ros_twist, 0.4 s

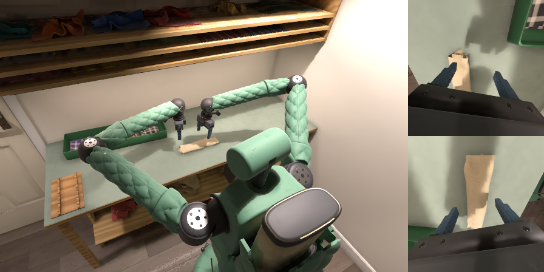R 661 -90 101, 1 9 -100, -96 -27 -3, 84. L 719 58 107, 1 1 -100, 96 -27 0, 84. Base. Camera -263 420 1045, 64 -36 -68, -45 -89 4

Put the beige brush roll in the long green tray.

right_twist: {linear: {x: -0.004, y: -0.049, z: -0.048}, angular: {x: -0.11, y: 0.03, z: -0.40}}
right_gripper: {position: 0.088}
left_twist: {linear: {x: -0.087, y: -0.084, z: -0.056}, angular: {x: 0.00, y: 0.01, z: 0.35}}
left_gripper: {position: 0.088}
cmd_vel: {linear: {x: 0.000, y: 0.000}, angular: {z: 0.000}}
